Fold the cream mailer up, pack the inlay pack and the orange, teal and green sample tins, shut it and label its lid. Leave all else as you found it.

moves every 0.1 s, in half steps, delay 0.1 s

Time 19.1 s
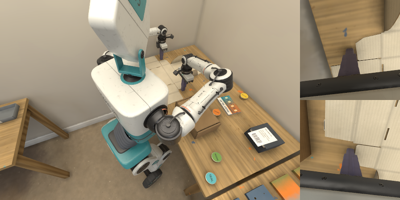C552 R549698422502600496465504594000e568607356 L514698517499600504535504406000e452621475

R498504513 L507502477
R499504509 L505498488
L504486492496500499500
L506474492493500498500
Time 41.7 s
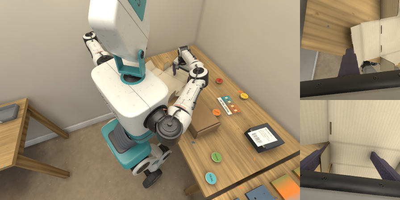C552 R551697452510599511427500568128e550617371 L477684484522595480570470435000e395617466

L541468464489500487500
L546458460499500498500
Re498502501 L552456454507500508500e536488522
L555462451511500513500e550484526
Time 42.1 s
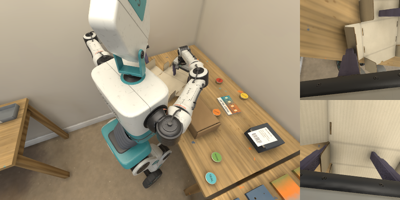C552 R551697452509599511427500568128e550617371 L488677474529592473567460438000e399616468

L557474448513500513500e561486526
L560488445e562492524
L562504444e557494519
L560530445494500494500e542504514
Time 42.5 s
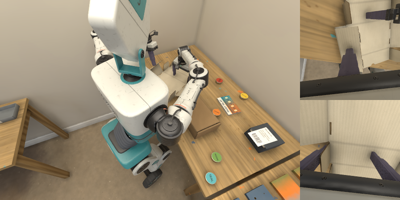C552 R551697452509599511427500568128e550618371 L501672463523595479570469435000e413613474

L557542448488500489500e530512509
L547504456e532504509
R496506501 L535456466e536488507
L524424477e525476505
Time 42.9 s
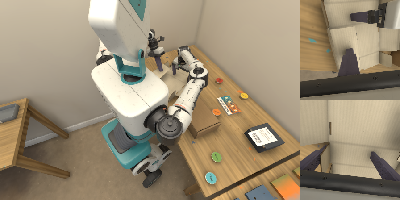C552 R551697452509599511427499568128e550618371 L512675453527593475568463437000e419614475

R499502498500500500474 L515418489499502498510e515472501
R513476487 L508446498501508497509
R529444474499500498460 L503482503505516496517
R539424464499500498460e544444467 L502500506505520496500
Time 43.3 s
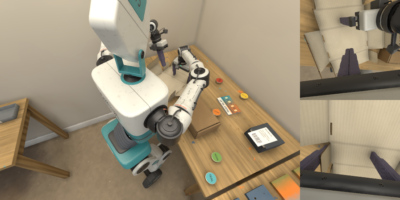C552 R553693450509599511427500568107e555614368 L515660450527593475565463434010e424609476

R538422462498500501460 L500504506505520496516
R533426460498500501468 L500502506504518494500
R523434459499496503491 L500502506506518494514
R502450460499484503500 L500502506507518496500
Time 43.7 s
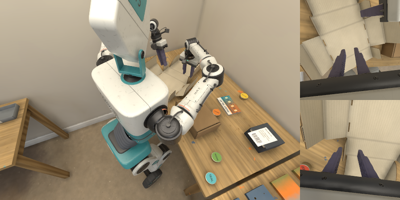C552 R560676441510599511426500567045e564603359 L516661451527593474553464423034e424610476

R485468459497472503506 L500502506505518496508
R471478457497466505500 L502502506505520496500
R465480457497466505509e524480463 L501502504507520496509
R464480455497468505500 L501500504507518496500
